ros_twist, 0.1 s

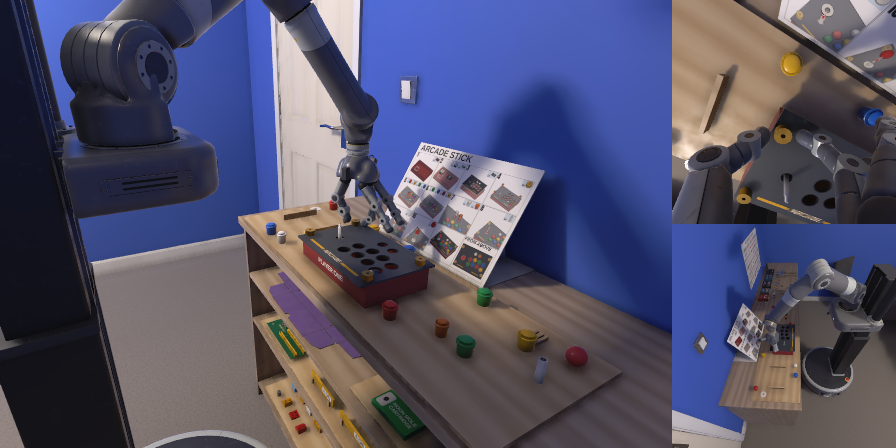R 587 158 94, 0 0 -100, 40 -92 0, 33, tips 0 -30 176, 30 118 163, 0 27 178, -30 116 164. Base. Camera -5 -688 477, 49 79 -36, 85 -53 1

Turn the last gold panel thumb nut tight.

twist: {linear: {x: 0.003, y: -0.004, z: -0.001}, angular: {x: -0.02, y: -0.01, z: 2.14}}
gripper: {position: 0.033}
thumb: {thumb_x: 0.000, thumb_y: 0.000, thumb_z: 0.000}
index: {index_x: 0.000, index_y: 0.000, index_z: 0.000}
middle: {middle_x: 0.000, middle_y: 0.000, middle_z: 0.000}
ring: {ring_x: 0.000, ring_y: 0.000, ring_z: 0.000}
cmd_vel: {linear: {x: 0.000, y: 0.000}, angular: {z: 0.00}}
